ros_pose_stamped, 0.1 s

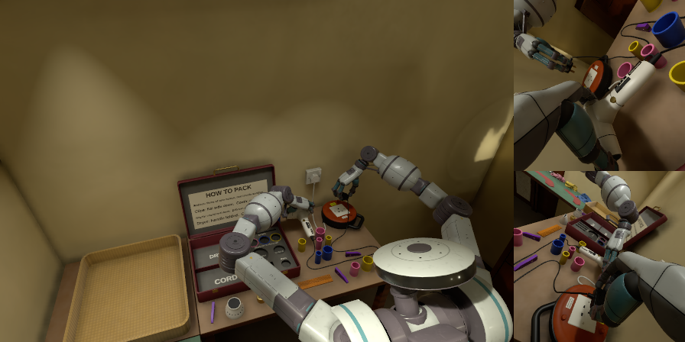R 869 -218 184, 2 1 -100, -1 100 1, 41, tips 21 29 153, 31 89 155, 6 92 154. L 907 38 95, 43 -3 -90, 9 100 1, 119, tips 23 12 152, 31 -138 149, 6 -136 152. Base. Camera -261 557 1249, 80 -21 -57, -27 -96 -3
right_pose: {position: {x: 0.8693, y: -0.2184, z: 0.1843}, orientation: {x: -0.004, y: 1.000, z: 0.004, w: 0.008}}
right_gripper: {position: 0.0410}
right_thumb: {thumb_x: 0.0213, thumb_y: 0.0292, thumb_z: 0.1530}
right_index: {index_x: 0.0307, index_y: 0.0894, index_z: 0.1547}
right_middle: {middle_x: 0.0058, middle_y: 0.0919, middle_z: 0.1544}
left_pose: {position: {x: 0.9066, y: 0.0378, z: 0.0948}, orientation: {x: 0.043, y: 0.975, z: -0.005, w: 0.220}}
left_gripper: {position: 0.1190}
left_thumb: {thumb_x: 0.0229, thumb_y: 0.0119, thumb_z: 0.1515}
left_index: {index_x: 0.0306, index_y: -0.1381, index_z: 0.1489}
left_middle: {middle_x: 0.0059, middle_y: -0.1360, middle_z: 0.1523}
base: {forward: 0.0000, left: 0.0000, turn_left: 0.000}

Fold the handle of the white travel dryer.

right_pose: {position: {x: 0.8479, y: -0.2135, z: 0.2123}, orientation: {x: -0.004, y: 1.000, z: 0.004, w: 0.008}}
right_gripper: {position: 0.0265}
right_thumb: {thumb_x: 0.0261, thumb_y: 0.0729, thumb_z: 0.1361}
right_index: {index_x: 0.0294, index_y: 0.0586, index_z: 0.1448}
right_middle: {middle_x: 0.0063, middle_y: 0.0766, middle_z: 0.1496}
left_pose: {position: {x: 0.8787, y: 0.0598, z: 0.1288}, orientation: {x: 0.042, y: 0.975, z: -0.007, w: 0.218}}
left_gripper: {position: 0.1129}
left_thumb: {thumb_x: 0.0210, thumb_y: -0.0271, thumb_z: 0.1535}
left_index: {index_x: 0.0291, index_y: -0.1047, index_z: 0.1565}
left_middle: {middle_x: 0.0065, middle_y: -0.1142, middle_z: 0.1546}
